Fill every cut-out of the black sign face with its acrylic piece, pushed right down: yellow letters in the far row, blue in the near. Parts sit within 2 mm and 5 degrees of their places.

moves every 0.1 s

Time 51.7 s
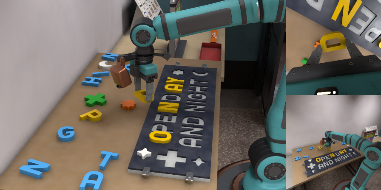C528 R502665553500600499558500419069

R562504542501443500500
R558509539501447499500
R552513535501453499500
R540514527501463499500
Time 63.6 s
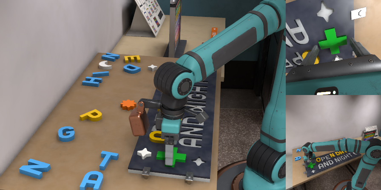C528 R519672477500600500482500402092

R470480489
R456487484
R445492480
R438496477
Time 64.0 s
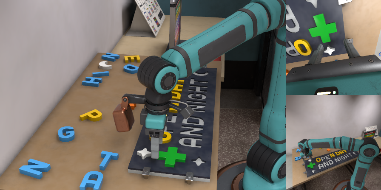C528 R507667472500600500482500402061

R435498476
R435501476500499500500
R435504476
R437509477
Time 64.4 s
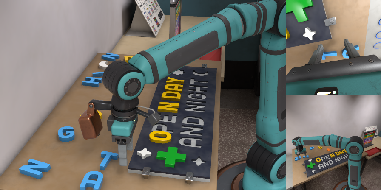C528 R485667464501600500483500402061

R442515479
R453518483
R466517488
R479512493
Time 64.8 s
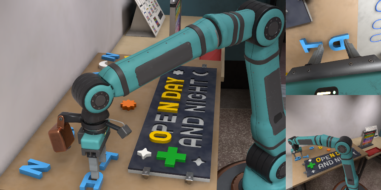C528 R468673458501600500483500401061

hold
hold
hold
hold
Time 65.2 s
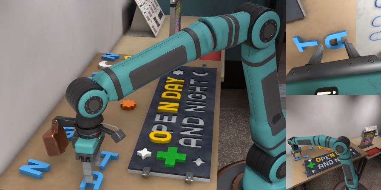C528 R466674457500600500483500401061

R500504501
R500508501
R500512501
R501512500
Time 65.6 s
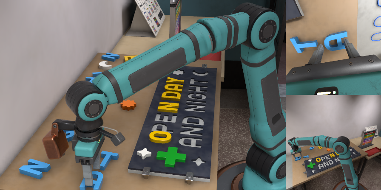C528 R465677457500600500483500401061

R501509500
R501505500500500501460
R501501501500500501460
R501499501500500500460
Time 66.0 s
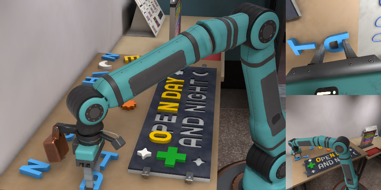C528 R465679456500600500483500401051

R501499501500500500490
R501497501500500500490
R501489501500500500490
R502479501500499500500
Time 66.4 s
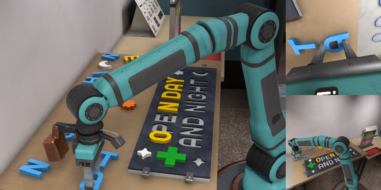C528 R465678457500600500483500401051

R507469504500496500500
R514464509500492500500
R527467517500483500500
R540474525499475500500
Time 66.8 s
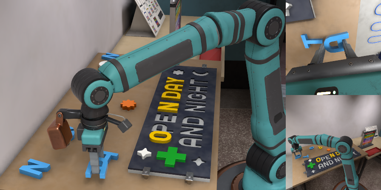C528 R470668460500600500495500400051

R554485533499466500500
R563492539500460500500
R568496542500456500500
R570498543500455500500
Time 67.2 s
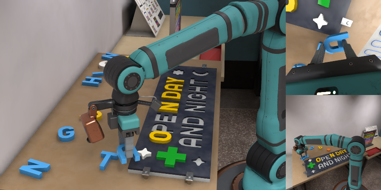C528 R490665472500600500539500408051

R571498543500455499500
R571499543500455499500
R571501543500455499500
R570504543500455500500
